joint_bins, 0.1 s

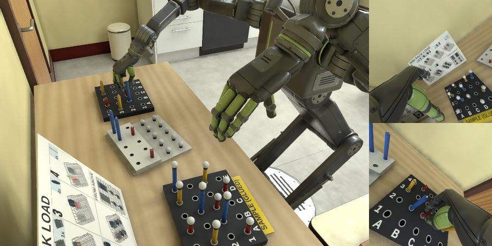R joints 96 60 -112 93 -115 44 -134, 569 -333 62, 0 0 -100, 100 1 0, 5, tips 14 36 124, 23 54 125, 6 58 125, -10 41 60, -22 40 55. L joints 104 67 -64 98 -98 96 -152, 477 369 360, 0 0 -100, -100 0 0, 96, tips 15 12 123, 21 -106 124, 4 -106 125, -13 -107 122, -28 -104 102. Torso joints 373. Base. Camera 737 717 678, -30 -73 -61, -93 38 0

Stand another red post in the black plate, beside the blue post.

127 128 128 127 127 127 128 0 128 128 128 128 128 128 128 128 128 128 128 128 128 128 128 128 128 128 128 128 128 128 255 128 128 128 128 128 128 128 128 128 128 128 128 128 128 128 128 128 128 128
